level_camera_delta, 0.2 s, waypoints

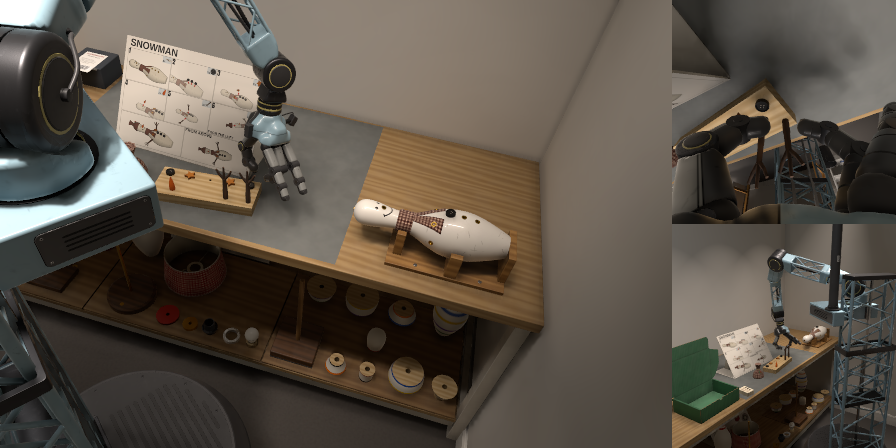R -113 873 1015, -10 97 -22, 72 -8 -69, 33, tips 0 -29 158, 30 125 157, 0 27 160, -30 125 157. Base. Camera 961, 7 71 70, 100 -10 0

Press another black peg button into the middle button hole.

R476515510499493513499t500500500i500500500m500499500r500500500 B500500500
